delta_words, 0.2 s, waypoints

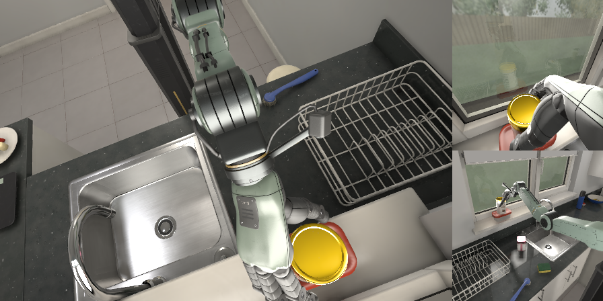R 59 426 13, 56 80 -21, -33 -1 -94, 102, tips 19 -5 149, 27 116 150, 5 116 150, -16 117 145. Camera 813, -15 90 41, 99 17 0

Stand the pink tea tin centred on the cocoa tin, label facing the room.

R left 11 up 16 away 4 open 1t500499500i500501500m500501500r500500500
